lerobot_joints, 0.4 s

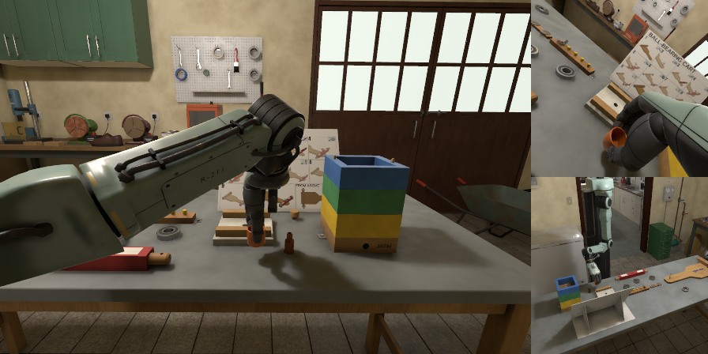R joints 55 -9 117 30 -85 -52, 379 -235 76, 0 0 -100, 100 0 0, 32, tips 20 31 148, 31 82 150, 8 81 149, -13 49 71. Torso joints 772. Camera -97 -208 325, 96 -9 -26, -9 -100 1
{"j1.pos": 55.4, "j2.pos": -9.4, "j3.pos": 116.9, "j4.pos": 29.9, "j5.pos": -84.8, "j6.pos": -52.1, "grip.pos": 28, "thumb_x.pos": 19.9, "thumb_y.pos": 30.9, "thumb_z.pos": 148.3, "index_x.pos": 30.8, "index_y.pos": 82.1, "index_z.pos": 149.6, "middle_x.pos": 8.4, "middle_y.pos": 81.4, "middle_z.pos": 149.3, "ring_x.pos": -13.2, "ring_y.pos": 49.1, "ring_z.pos": 71.1, "t1.pos": 772.2}

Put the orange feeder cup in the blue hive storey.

{"j1.pos": 55.4, "j2.pos": -9.2, "j3.pos": 117.2, "j4.pos": 29.9, "j5.pos": -85.3, "j6.pos": -51.8, "grip.pos": 15, "thumb_x.pos": 20.7, "thumb_y.pos": 44.9, "thumb_z.pos": 145.0, "index_x.pos": 29.8, "index_y.pos": 74.6, "index_z.pos": 147.9, "middle_x.pos": 8.3, "middle_y.pos": 74.9, "middle_z.pos": 147.1, "ring_x.pos": -13.7, "ring_y.pos": 50.7, "ring_z.pos": 67.9, "t1.pos": 772.2}
